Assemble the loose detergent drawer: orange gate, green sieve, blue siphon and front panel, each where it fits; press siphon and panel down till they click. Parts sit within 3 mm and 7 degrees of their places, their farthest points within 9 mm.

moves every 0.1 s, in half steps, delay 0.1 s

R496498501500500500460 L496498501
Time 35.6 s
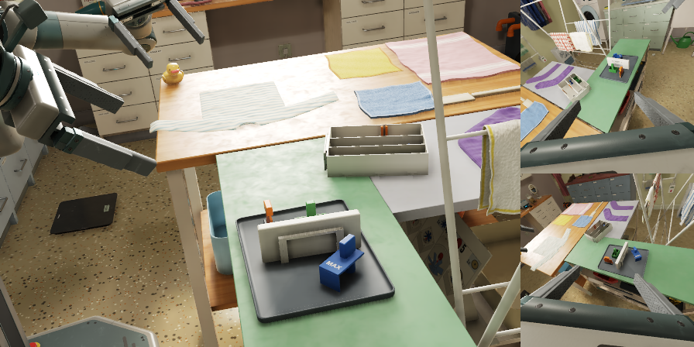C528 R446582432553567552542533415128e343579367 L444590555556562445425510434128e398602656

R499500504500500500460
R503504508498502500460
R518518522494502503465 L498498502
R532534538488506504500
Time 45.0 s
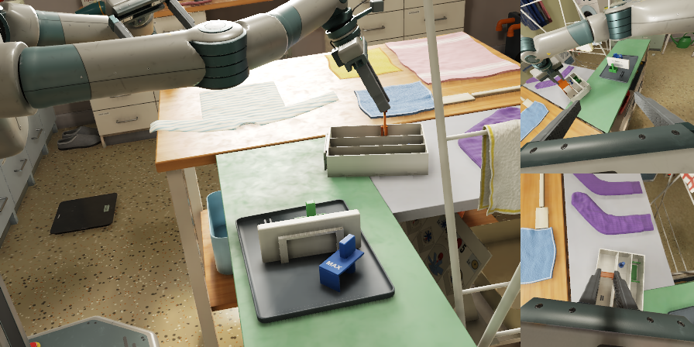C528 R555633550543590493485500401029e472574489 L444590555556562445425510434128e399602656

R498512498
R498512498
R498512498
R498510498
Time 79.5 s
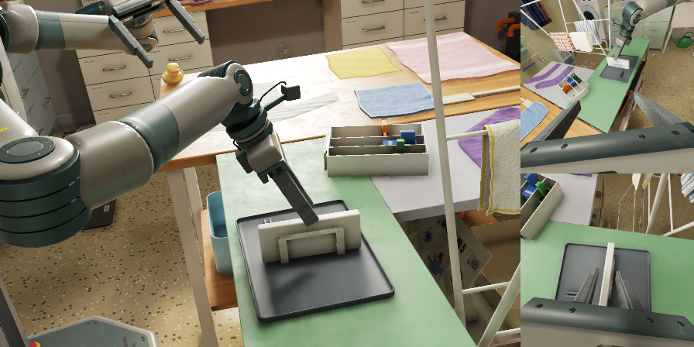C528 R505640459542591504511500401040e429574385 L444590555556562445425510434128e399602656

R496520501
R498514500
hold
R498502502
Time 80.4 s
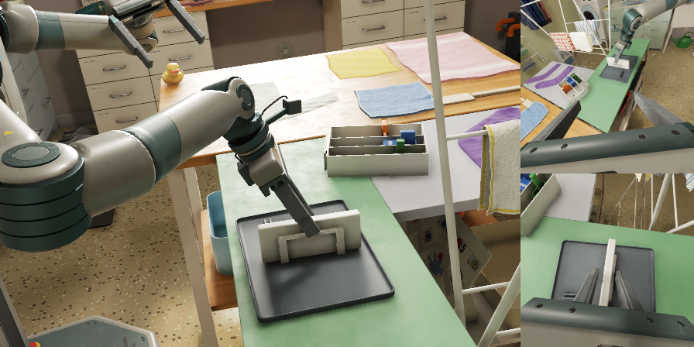C528 R505645459542591504511500401040e429576386 L444590555556562445425510434128e399602656

hold
hold
R498492500
R498486500
R498466502e504486501
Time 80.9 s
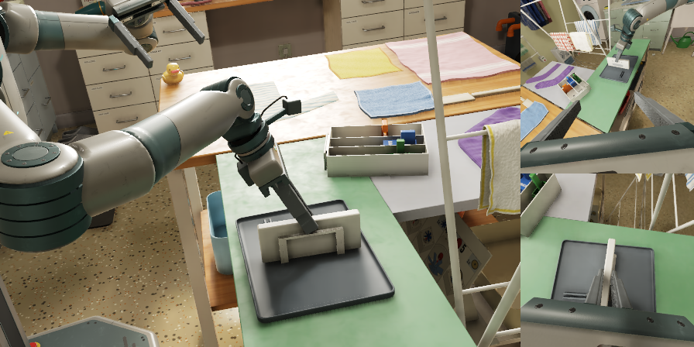C528 R505645459542591505511500401017e429576385 L444590555556562445425510434128e399602656

R499440506500498500500
R501420522500492500500
R505418546500482500500
R510434575500468500500
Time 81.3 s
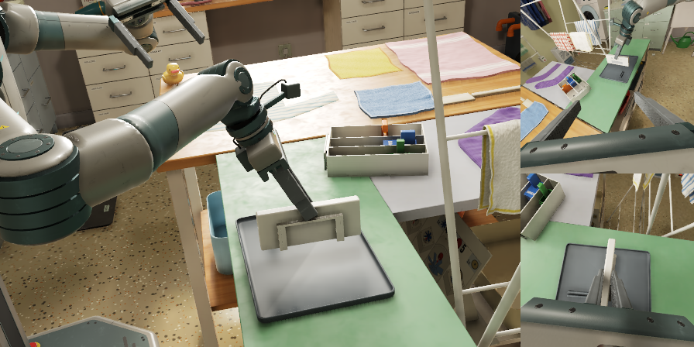C528 R505636460542591505512500401017e430573386 L444590555556562445425510434128e399602656

R514460603500456498500
R517480625500448498500
R517492635500444498500e571500568
R517494637500444500500
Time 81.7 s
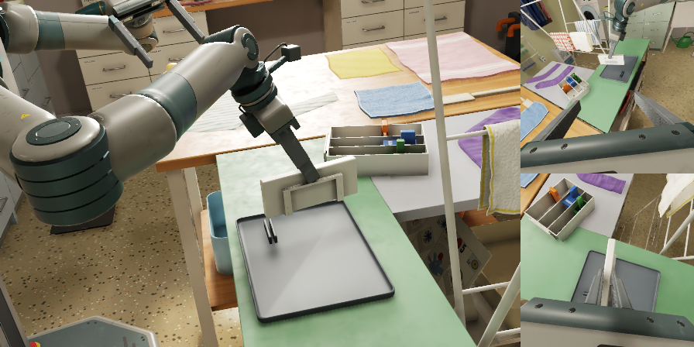C528 R508628476539591515536500407017e438572393 L444590555556562445425510434128e399602656

R515494635500444500500
R515494635502442500500
R515494635502442498500
R515496635502442498500
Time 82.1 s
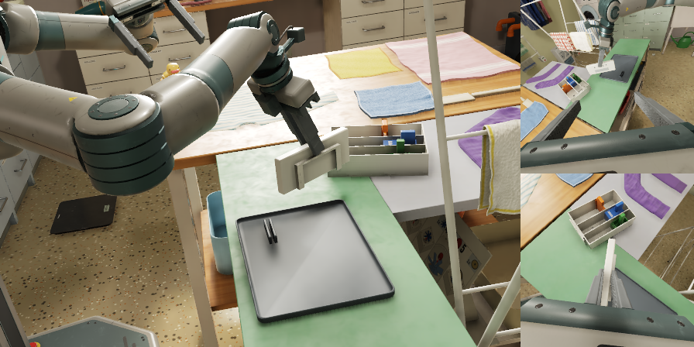C528 R511627500531591527566500425017e451572407 L444590555556562445425510434128e399602656

R513496636502444498500
R513496634500444500500
R512496632500444500500e555502619
R513496621500448500500
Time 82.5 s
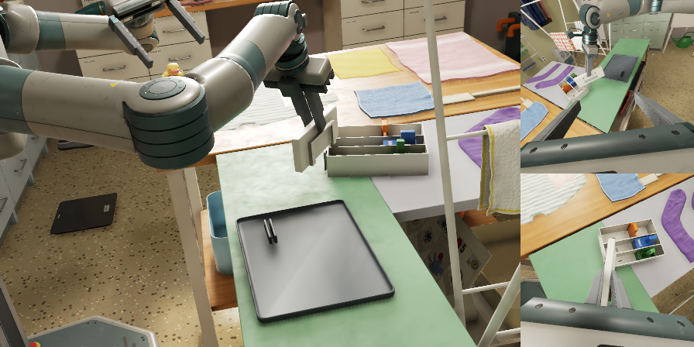C528 R514627524520591537588500453017e462574424 L444590555556562445425510434128e399602656

R510496606502454498500
R506502576502466498500
R503508546502480498500
R501512520
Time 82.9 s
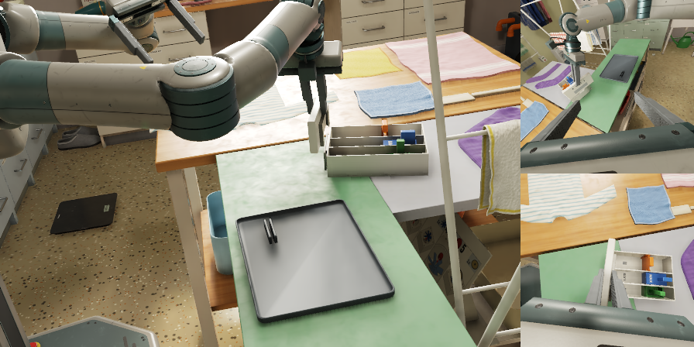C528 R517628544508591541598500481017e469575443 L444590555556562445425510434128e399602656

R499510506
R496508501
hold
hold
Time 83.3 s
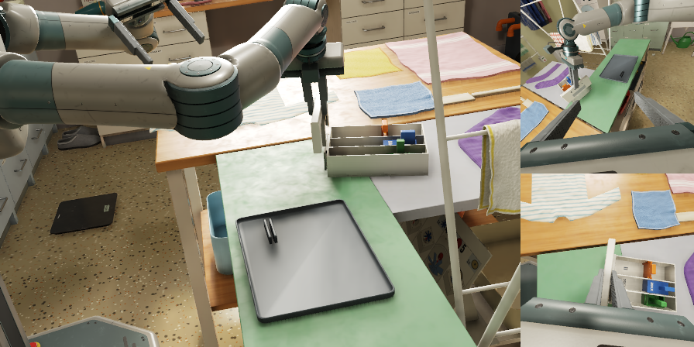C528 R517630547507591542599500484017e469576445 L444590555556562445425510434128e399602656

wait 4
R498496498
hold
hold
hold
R498498500
R498500498
R500502498500500502500
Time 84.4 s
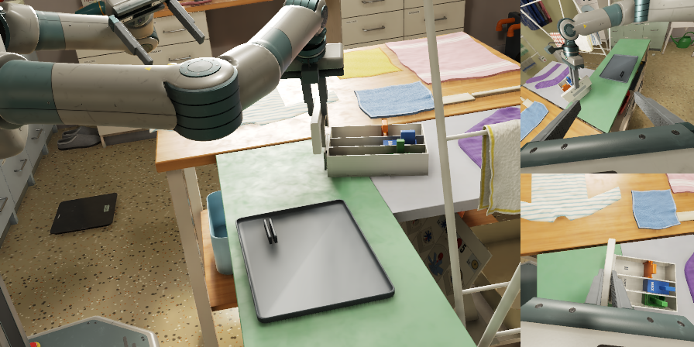C528 R517630546507591542599500484017e469576445 L444590555556562445425510434128e399602656

R498504498
R498506498
R498508500
R498510500
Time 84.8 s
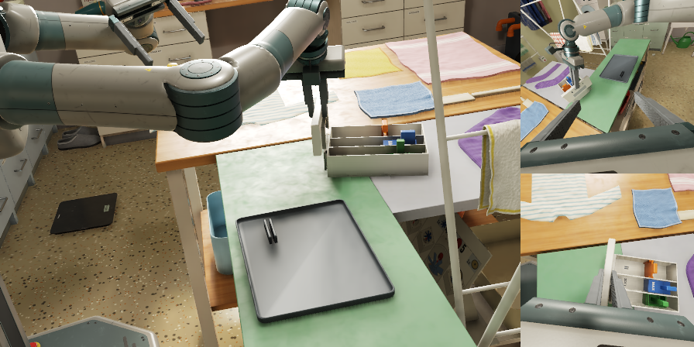C528 R517631546506591542599501484017e469577445 L444590555556562445425510434128e399602656

R498510500
R498510500
R498510500
R498510500
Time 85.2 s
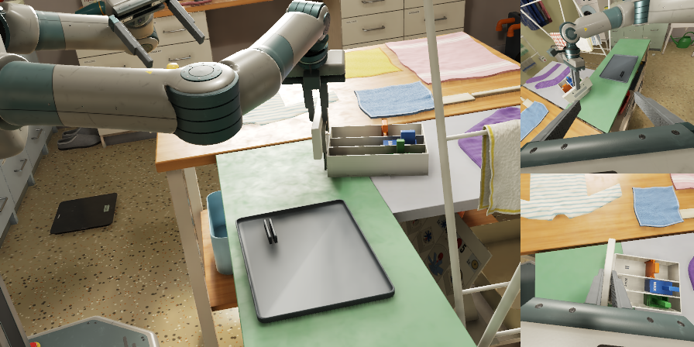C528 R517633546506591542599501484017e469578445 L444590555556562445425510434128e399602656

R496512501
R496512501
R496512499
R498510498
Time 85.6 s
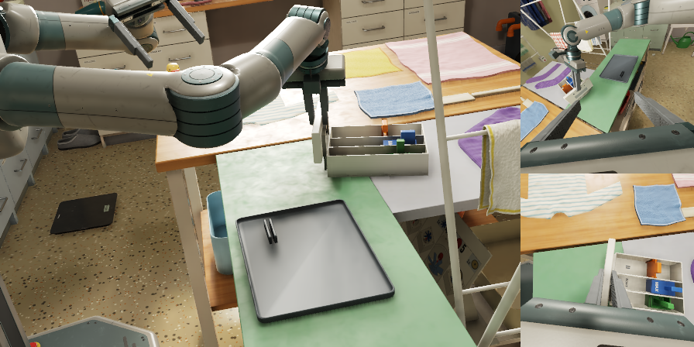C528 R517635546506591542599501484017e469579445 L444590555556562445425510434128e399602656

R498510498
R498510500
R498510500
R498512500
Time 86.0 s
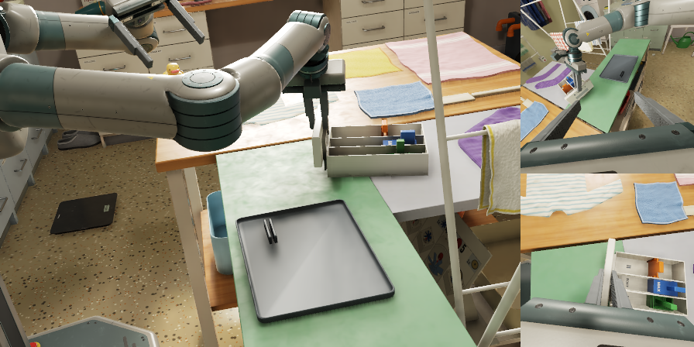C528 R517638546506591542599501484017e469580445 L444590555556562445425510434128e399602656

R498512500
R498512500
R498510500
R496510501
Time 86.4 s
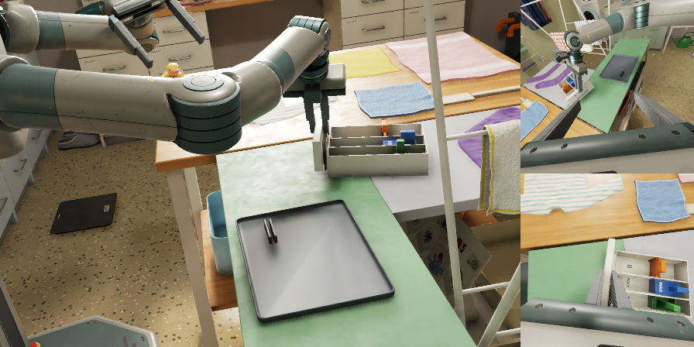C528 R517641546506591542599501484017e469582445 L444590555556562445425510434128e399602656

R496510501
R496510501
R498510500
R498512500
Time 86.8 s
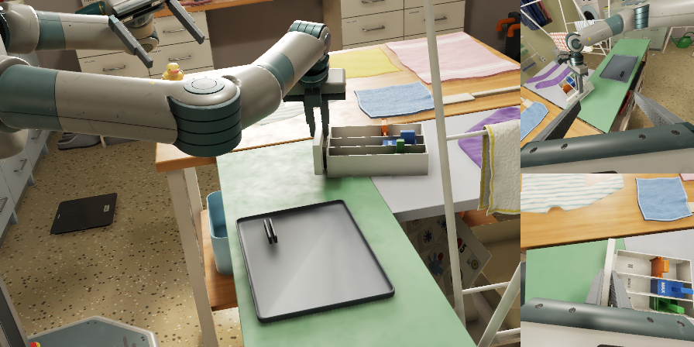C528 R517643546506591542599501484017e469583445 L444590555556562445425510434128e399602656

R498512498
R498510498
hold
R498502500
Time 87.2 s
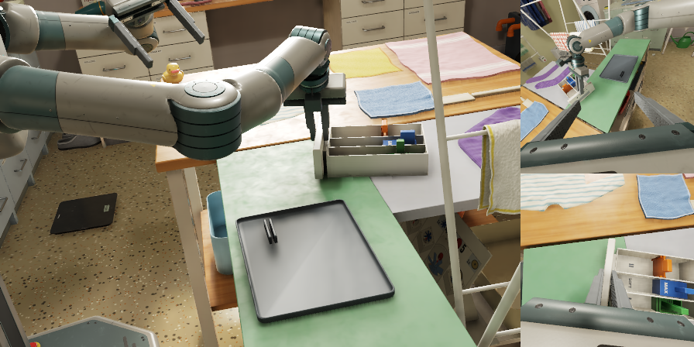C528 R517645546506591542599501484017e469584445 L444590555556562445425510434128e399602656

hold
hold
R498508500
R498516502
R498524502500500502500
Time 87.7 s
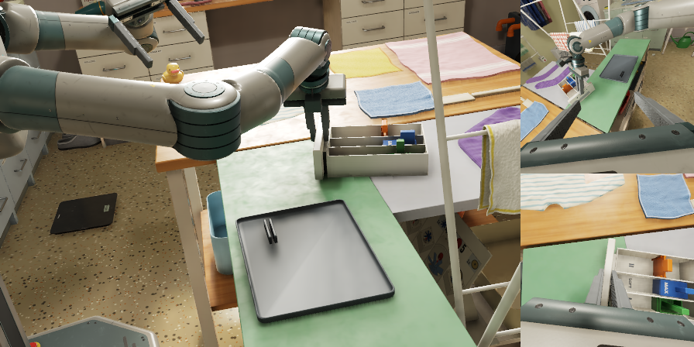C528 R517646546506591542599501484017e469584445 L444590555556562445425510434128e399602656

R497532505
R497538505
R497544505
hold
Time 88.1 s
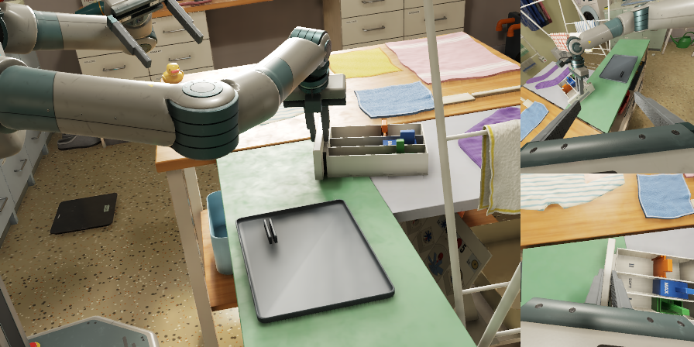C528 R517646546506591542599501484017e469585446 L443590555556562445425510435128e399602656

R496542503501500504500
R498532502
R498520500498498502500
R496508501
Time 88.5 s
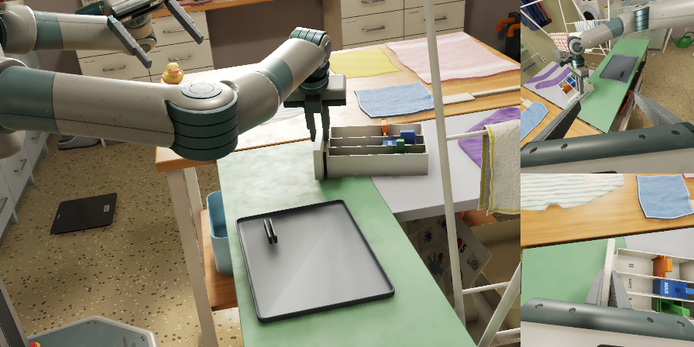C528 R517646546506590542599501484017e469585446 L443590555556562445425510435128e399603656

R496500499498498500500
R496498499
hold
hold
